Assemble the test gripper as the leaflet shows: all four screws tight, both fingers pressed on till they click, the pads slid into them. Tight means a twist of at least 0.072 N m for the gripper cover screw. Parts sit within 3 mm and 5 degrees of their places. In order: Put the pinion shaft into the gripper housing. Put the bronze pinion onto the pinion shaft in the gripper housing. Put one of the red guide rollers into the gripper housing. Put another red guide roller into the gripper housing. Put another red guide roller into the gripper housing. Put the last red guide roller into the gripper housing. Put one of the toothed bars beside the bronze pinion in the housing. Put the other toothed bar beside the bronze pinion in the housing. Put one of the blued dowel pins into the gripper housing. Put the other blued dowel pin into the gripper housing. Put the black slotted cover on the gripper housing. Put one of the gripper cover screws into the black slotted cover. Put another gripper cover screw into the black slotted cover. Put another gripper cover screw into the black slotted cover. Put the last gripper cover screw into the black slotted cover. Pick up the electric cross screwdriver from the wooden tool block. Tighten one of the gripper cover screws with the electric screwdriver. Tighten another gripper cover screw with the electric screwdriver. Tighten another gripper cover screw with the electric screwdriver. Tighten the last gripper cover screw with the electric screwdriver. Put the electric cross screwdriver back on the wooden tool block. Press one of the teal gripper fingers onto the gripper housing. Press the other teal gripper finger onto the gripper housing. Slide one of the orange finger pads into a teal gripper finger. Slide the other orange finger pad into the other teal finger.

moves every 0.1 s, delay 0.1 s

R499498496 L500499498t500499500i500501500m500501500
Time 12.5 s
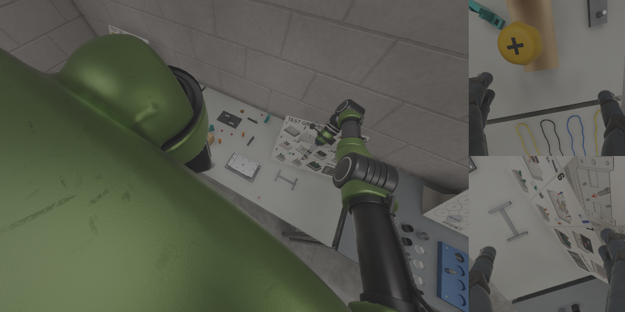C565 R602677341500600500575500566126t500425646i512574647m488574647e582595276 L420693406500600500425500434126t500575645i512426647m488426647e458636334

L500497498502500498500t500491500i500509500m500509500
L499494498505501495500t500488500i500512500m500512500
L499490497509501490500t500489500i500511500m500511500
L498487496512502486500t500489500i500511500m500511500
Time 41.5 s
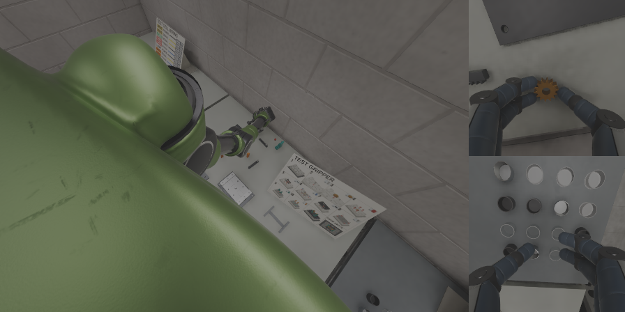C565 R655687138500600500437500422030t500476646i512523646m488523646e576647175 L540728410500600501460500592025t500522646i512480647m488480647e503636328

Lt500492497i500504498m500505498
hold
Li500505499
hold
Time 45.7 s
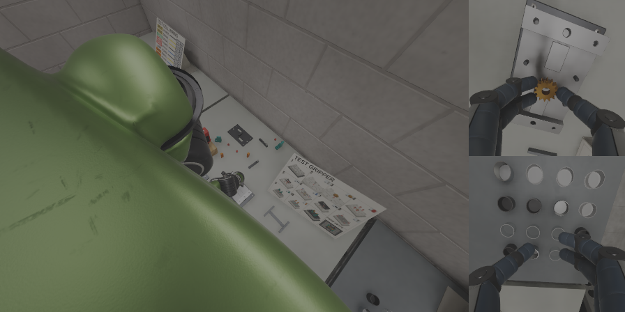C565 R655687138500600500437500422030t500476646i512523646m488523646e577647175 L503715302499600499557501582023t500520645i512480647m488481646e417633260

L499506500
L499508500
L499508500
L499506501500499500500
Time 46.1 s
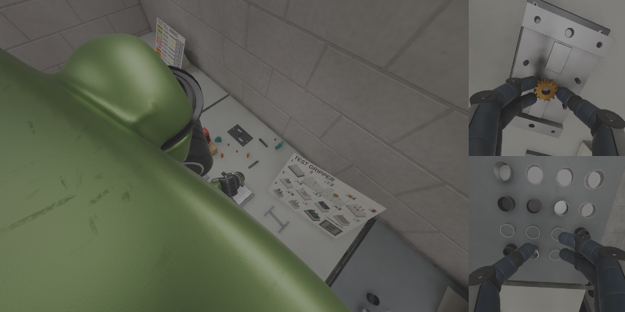C565 R655687138500600500437500422030t500476646i512523646m488523646e577647175 L503717302499600499556502583023t500520645i512480647m488481646e417633261

Lt500495499i500506498
hold
hold
Lt500495499i500504499
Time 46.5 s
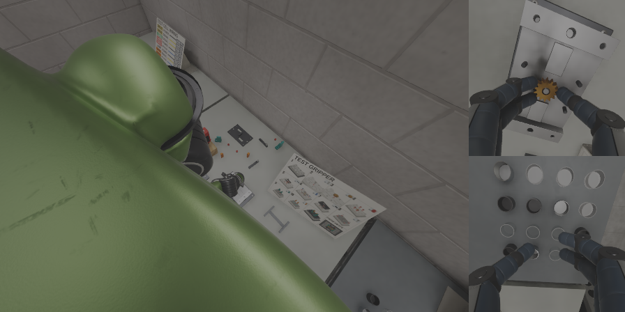C565 R655687138500600500437500422030t500476646i512523646m488523646e577647175 L503718303499600499556502583023t500521645i512481646m488481646e418634261

Lt500498500i500501500m500502500
Lt500501500i500499500m500499500
Lt500502500i500498500m500498500
Lt500503500i500497500m500496500
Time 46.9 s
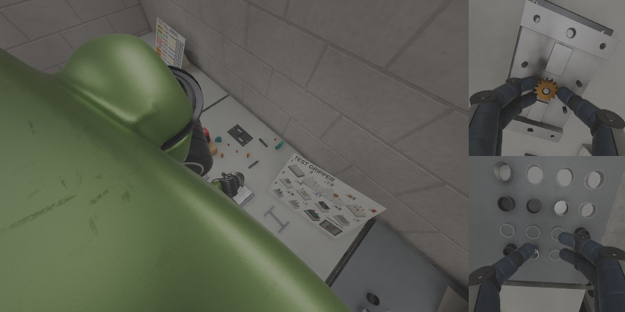C565 R655687138500600500437500422030t500476646i512523646m488523646e577647175 L503718303499600499556502583025t500522646i512479647m488480647e417634261

Lt500504500i500496500m500496500
hold
hold
hold
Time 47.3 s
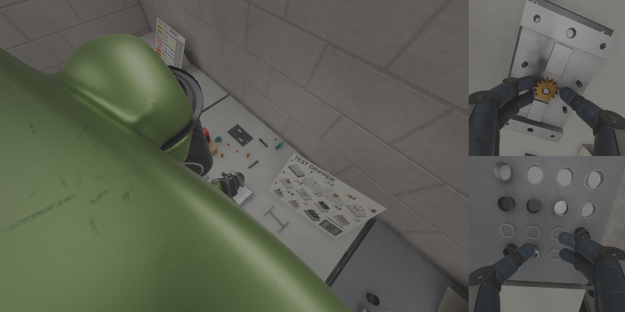C565 R655687138500600500437500422030t500476646i512523646m488523646e577647175 L503718303499600499556502583033t500526646i512475647m488476647e417634261

hold
L500493502t500494500i500505500m500505500
L502486505
L507483518500499500500t500494500i500505500m500505500
L513485532500498500500t500498499i500502499m500502499
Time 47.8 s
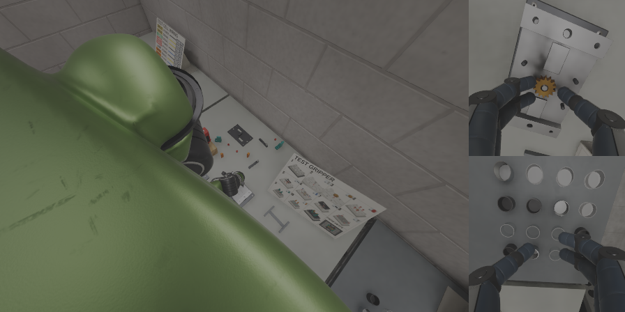C565 R655687138500600500437500422030t500476646i512523646m488523646e577647175 L504715304498600499555502583024t500521646i512480647m488480647e419634258

L520489546500497500500t500495498i500504499m500504499
L526491554501497500500t500499500i500502500m500501500
L529494558501497500500
L530496558501497499500
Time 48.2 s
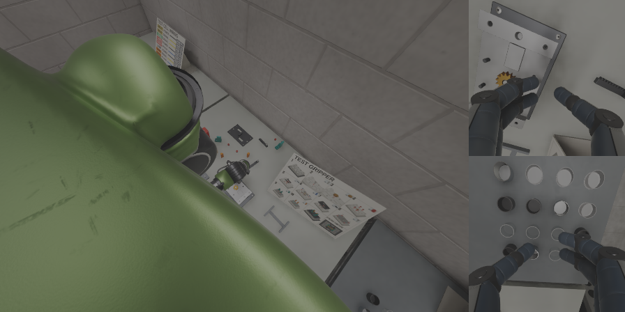C565 R655687138500600500437500422030t500476646i512523646m488523646e576647176 L511712320498600499553502585019t500518645i512482646m488482646e434641251

L531498557500497499500
L532498556500497500500
L534499554500496500500
L536499553501496500500
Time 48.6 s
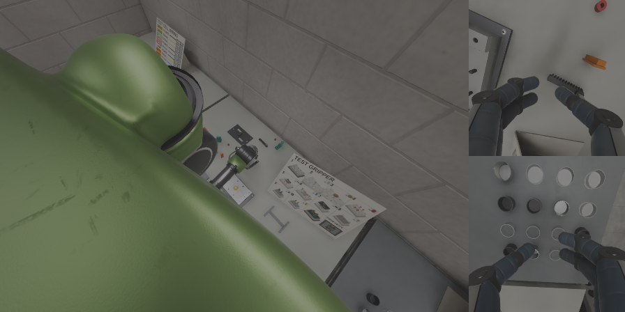C565 R655687138500600500437500422030t500476646i512523646m488523646e576647175 L523711339499600499549502587020t500519646i512482646m488482647e453650260

L538500551501496500500
L540500551501497500500
L541501550501497499500
L541502548501497499500
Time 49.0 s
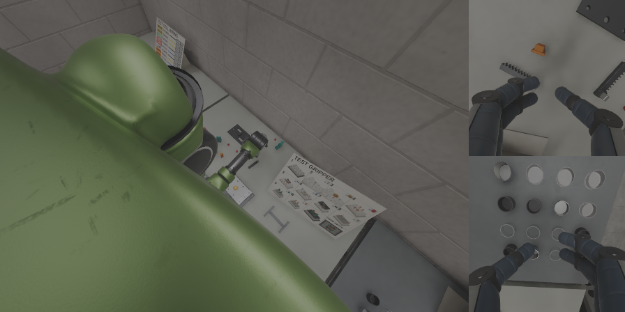C565 R655687138500600500437500422030t500476646i512523646m488523646e576647175 L537711358499600499545501589020t500519646i512482646m488482647e469654277

L542504546501496499500
L544505545500496499500
L545507544500497499500
L545509542501497499500
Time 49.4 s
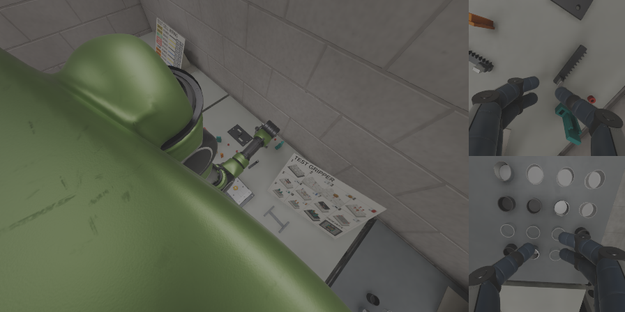C565 R655687138500600500437500422030t500476646i512523646m488523646e576647175 L555713376499600499541501591020t500519646i512482646m488482647e489652298

L544515538501497499500
L541519533501497500500
L530524524
L519524515501498499500
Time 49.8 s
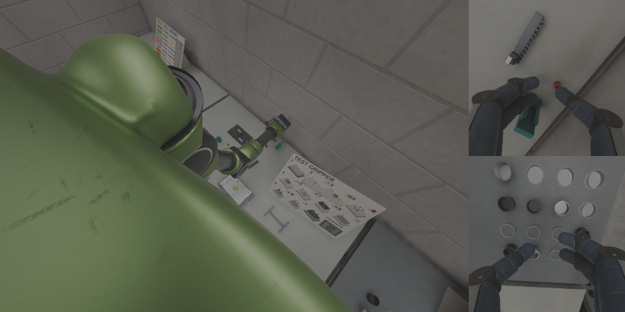C565 R655687138500600500437500422030t500476646i512523646m488523646e576647175 L568719387499600499538501593020t500519646i512482646m488482647e501646309

L508518507
hold
hold
hold
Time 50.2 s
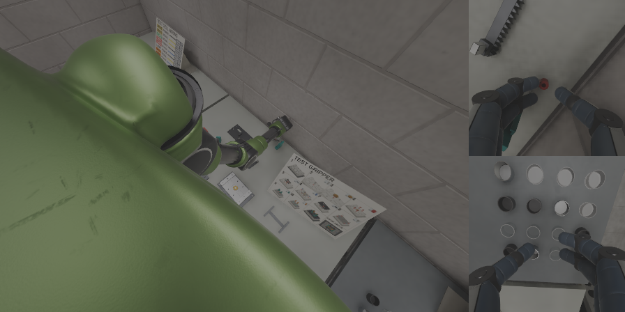C565 R655687137500600500437500422030t500476646i512523646m488523646e576647175 L572724390500600500537500593020t500519646i512482646m488482647e507641316

hold
L498504499
L497508499
L498511499
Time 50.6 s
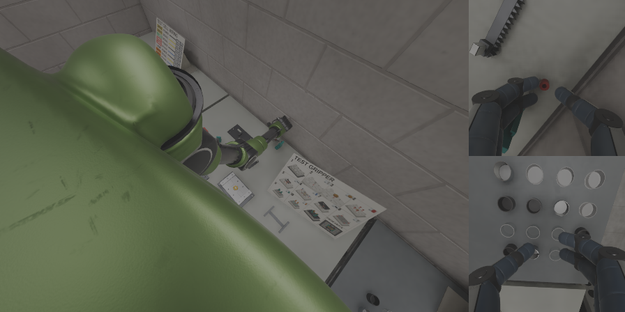C565 R655687138500600500437500422030t500476646i512523646m488523646e576647175 L572726390500600500537500593020t500519646i512482646m488482647e508641316

L498510500
hold
L499502500
hold
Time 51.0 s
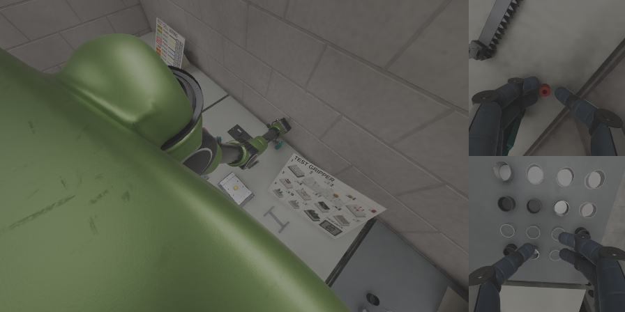C565 R655687138500600500437500422030t500476646i512523646m488523646e576647175 L572728390500600500537500593020t500519646i512482646m488482647e508640317

Lt500495500i500505500m500505500
hold
Lt500495500i500505500m500505500
Lt500495500i500505500m500505500
Lt500495500i500505500m500505500
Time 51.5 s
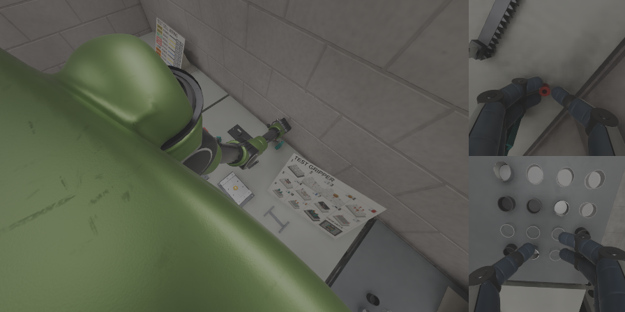C565 R655687138500600500437500422030t500476646i512523646m488523646e576647175 L572728390500600500537500593009t500513646i512487647m488487647e508640317

Lt500495500i500505500m500505500
Lt500499500i500505500m500505500
Lt500497499i500502499m500502499
Lt500494497i500504498m500504498
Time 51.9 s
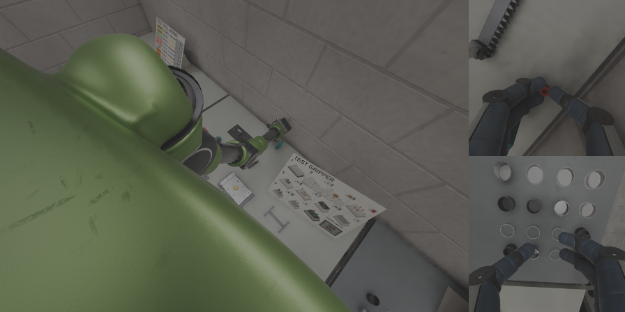C565 R655687138500600500437500422030t500476646i512523646m488523646e576647175 L572728390500600500537500593004t500512646i512490647m488490647e508640317

L498501500i500503498m500503498
Lt500493497i500504498m500504498
Lt500494498
hold
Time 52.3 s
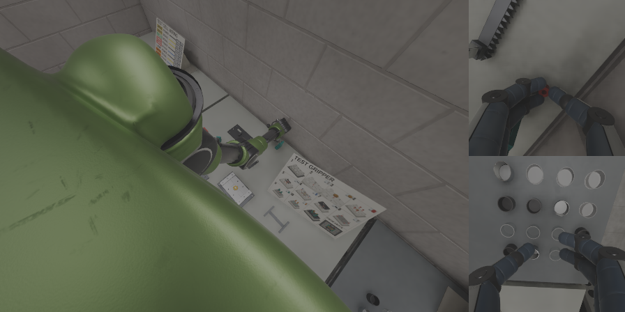C565 R655687138500600500437500422030t500476646i512523646m488523646e576647175 L572729390500600500537500593003t500510645i512491646m488490646e508640317

hold
L498493499
L497484498
L491472491
L483464482
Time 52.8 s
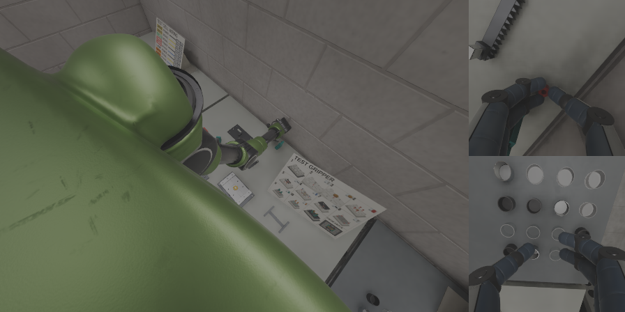C565 R655687137500600500437500422030t500476646i512523646m488523646e576647175 L571727389500600500537500593003t500510645i512490646m488490646e507641315

L474463471
L468464463500499500500
L463469459
L461473457
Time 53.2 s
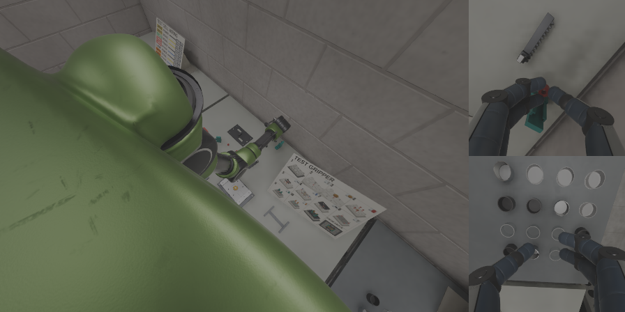C565 R655687137500600500437500422030t500476646i512523646m488523646e576647175 L564714381500600501536499593003t500510645i512490646m488490646e496649304

L461477457499499500500
L460480455
L459483455499498501500
L459487454
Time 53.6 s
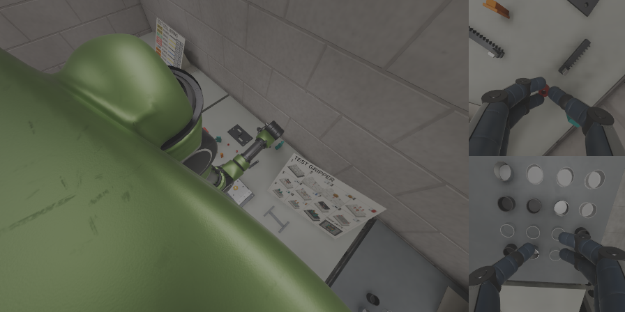C565 R655687138500600500437500422030t500476646i512523646m488523646e576647175 L551705366501600501535499594003t500510645i512490646m488490646e482654289

L463494458
L467502464
L476511475499499500500
L485517484
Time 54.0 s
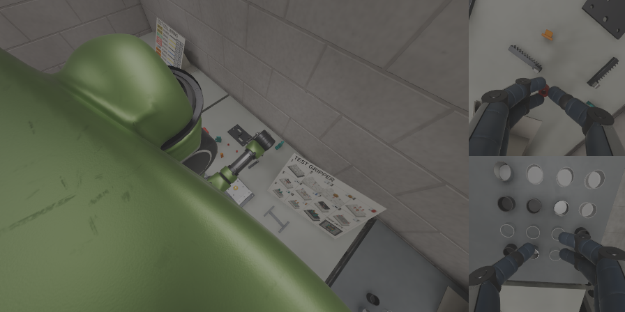C565 R655687138500600500437500422030t500476646i512523646m488523646e576647175 L537703350500600501534500594003t500510645i512490646m488490646e466654275

L493514493
hold
L499502500
hold
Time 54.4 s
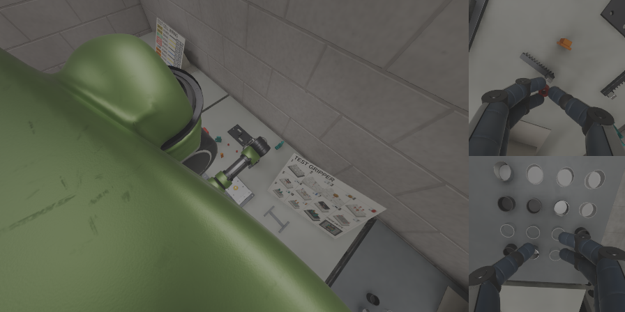C565 R655687138500600500437500422030t500476646i512523646m488523646e576647175 L534707347500600500533500594003t500510645i512490646m488490646e464654273

hold
hold
L498500500 B492495500
B480487500
B467478500
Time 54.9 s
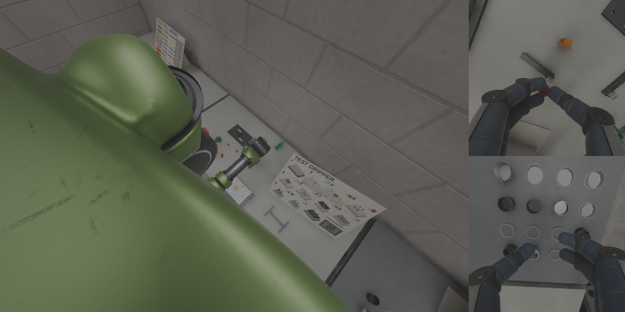C565 R655687137499600499437499422030t500476646i512523646m488523646e576647174 L534708346500600499533501594003t500510645i512490646m488490646e463654272

B460473500
B458472500
B463476500
B473482500
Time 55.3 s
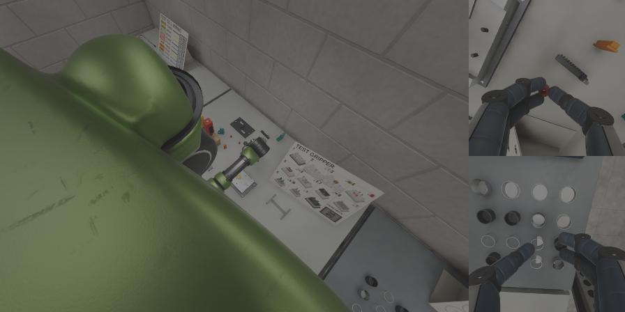C565 R655687138500600500437500422030t500476646i512523646m488523646e576647175 L534707347500600500533500594003t500510645i512490646m488490646e463654272

B487491500
hold
hold
hold
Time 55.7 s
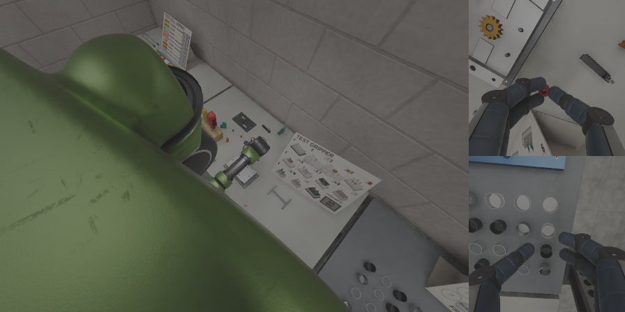C565 R655687139500600500437500422030t500476646i512523646m488523646e576647177 L534707348500600500533500594003t500510645i512490646m488490646e464654274

hold
hold
hold
hold
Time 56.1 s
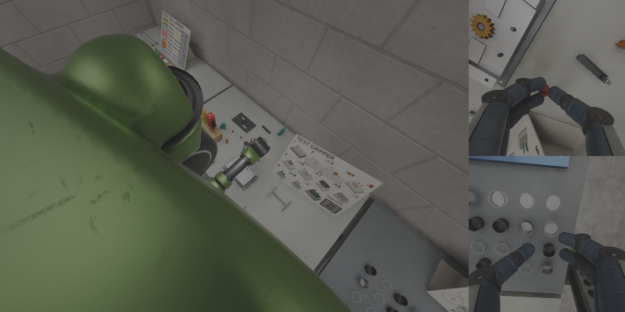C565 R655687138500600500437500422030t500476646i512523646m488523646e576647175 L534707346500600500533500594003t500510645i512490646m488490646e464654273

hold
hold
hold
Li500505498
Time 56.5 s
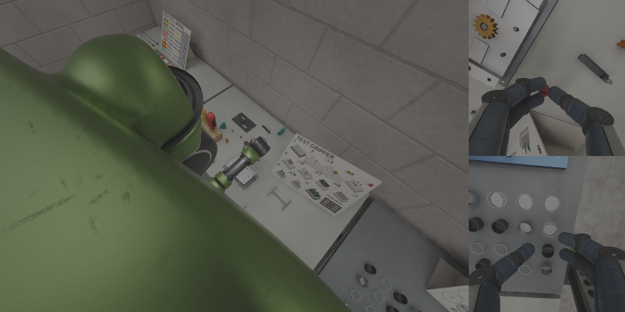C565 R655687138500600500437500422030t500476646i512523646m488523646e576647175 L534707346500600500533500594003t500510645i512490646m488490646e464654272

hold
L496495496
L492491493
L485493486
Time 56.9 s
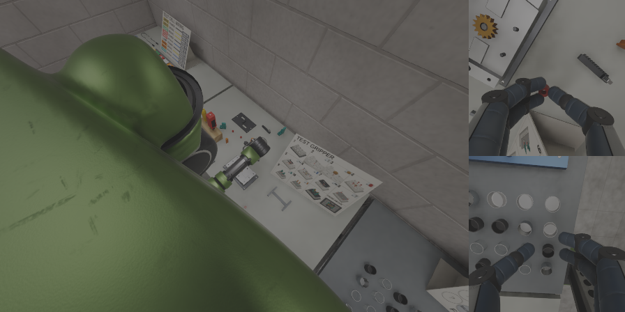C565 R655687138500600500437500422030t500476646i512523646m488523646e576647175 L534706346500600500533500594003t500510645i512490646m488490646e463654272

L477500478500499500500
L472510472
L470517469
L476521475
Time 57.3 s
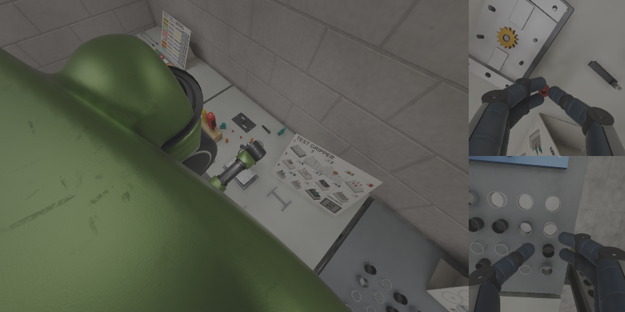C565 R655687138500600500437500422030t500476646i512523646m488523646e576647175 L526707338500600500533500595003t500510645i512490646m488490646e453651264

L483521483
L491516492
hold
hold
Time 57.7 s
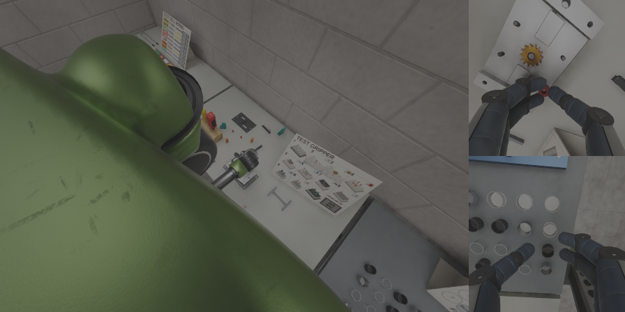C565 R655687138500600500437500422030t500476646i512523646m488523646e576647175 L521714333500600500532500595003t500510645i512490646m488490646e449649261

hold
hold
L498501501499500500500
L498503502498500501500
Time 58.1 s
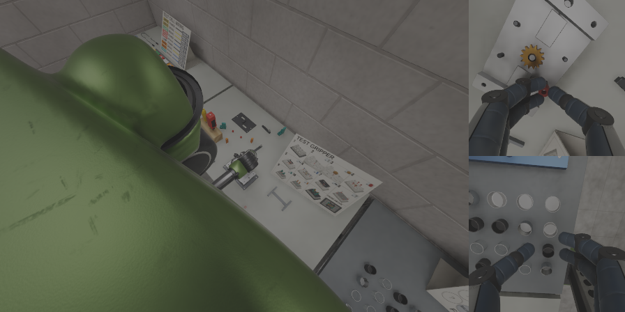C565 R655687138500600500437500422030t500476646i512523646m488523646e576647175 L521714332500600500532500595003t500510645i512490646m488490646e449649261

L499504502497500501500
L499504502497500501500
L499505501
L499506501
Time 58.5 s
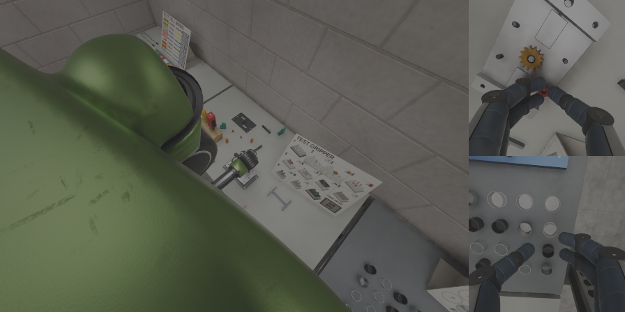C565 R655687138500600500437500422030t500476646i512523646m488523646e576647175 L521716333498600497533504594003t500510645i512490646m488490646e451650262

L499507500
L499507500
L499506500
hold
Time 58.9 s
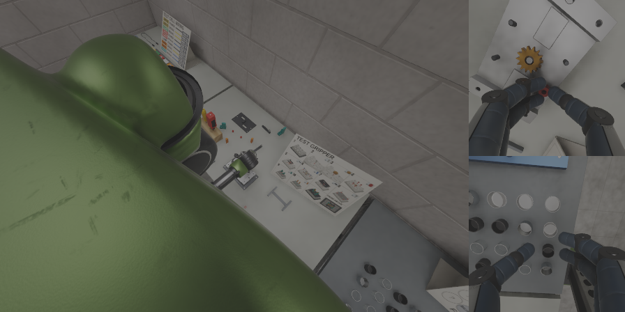C565 R655687138500600500437500422030t500476646i512523646m488523646e576647175 L521718333498600496532504594003t500510645i512491646m488490646e451650262

hold
L498500500
hold
Lt500496499i500504499
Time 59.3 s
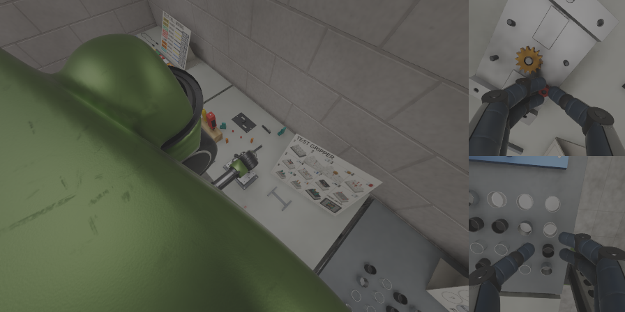C565 R655687138500600500437500422030t500476646i512523646m488523646e576647175 L521718333499600496532504595003t500510645i512491646m488490646e451650262

Lt500499500i500501500m500501500
Lt500501500i500499500m500499500
Lt500502500i500498500m500498500
Lt500503500i500496500m500496500
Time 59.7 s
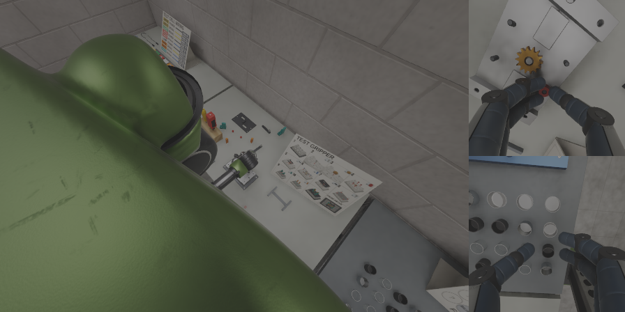C565 R655687138500600500437500422030t500476646i512523646m488523646e576647175 L521718333498600497532504595005t500511646i512490647m488489647e451650262

Lt500504500
Li500497500m500497500
Lt500503500
hold
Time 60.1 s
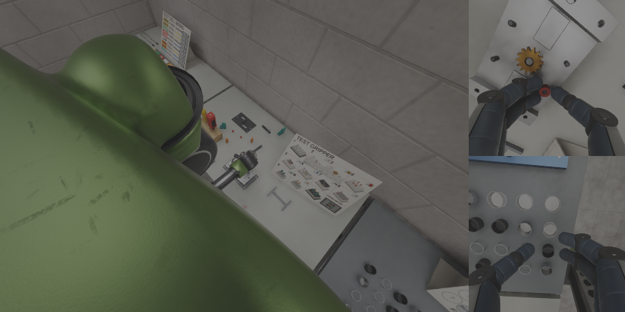C565 R655687138500600500437500422030t500476646i512523646m488523646e576647175 L521718333498600496532504594013t500515645i512486647m488485647e451650262

Lt500502500
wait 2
L499492499t500506500i500497500m500497500
L499484496
L498480483t500503500i500497500
L496482467501501500500
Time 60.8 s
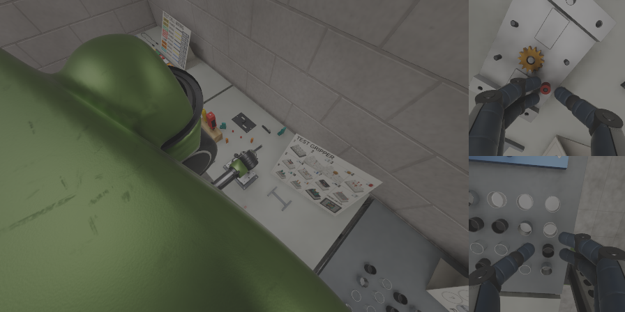C565 R655687138500600500437500422030t500476646i512523646m488523646e576647175 L521716332498600496532504595019t500519645i512484647m488483647e451650262

L495487450
L494492440501501499500
L494497436501501499500
L493501436500502499500
